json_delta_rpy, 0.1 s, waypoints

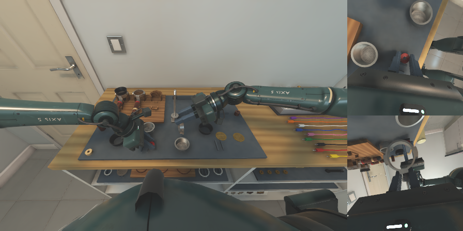R 402 -69 152, -1 90 -43, -100 -1 0, 20. L 378 42 48, 3 -48 -88, -100 -4 -1, 23. Base. Camera 111 -11 457, 71 -10 -70, -14 -99 0

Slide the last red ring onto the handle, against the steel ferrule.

{"right": {"position": {"x": 0.0, "y": 0.0, "z": -0.1}, "rotation": {"roll": 0.1, "pitch": 0.0, "yaw": 0.0}, "grip": 0.00}, "left": {"position": {"x": -1.4, "y": -9.9, "z": 90.0}, "rotation": {"roll": 0.0, "pitch": 0.0, "yaw": 8.8}, "grip": 0.00}}
